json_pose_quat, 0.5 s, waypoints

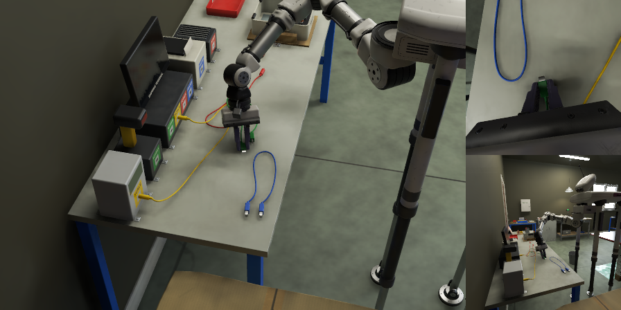R 634 109 15, -18 34 -92, 89 45 0, 17. Base. Camera 203 1445 1314, 24 -68 -69, -95 -31 -2
{"arm": {"position": [0.634, 0.109, 0.015], "rotation": [0.168, -0.512, -0.836, -0.102], "gripper": 0.017}, "base": [0.000, 0.000, 0.000]}

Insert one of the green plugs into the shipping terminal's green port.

{"arm": {"position": [0.636, 0.111, 0.035], "rotation": [0.166, -0.512, -0.836, -0.104], "gripper": 0.006}}
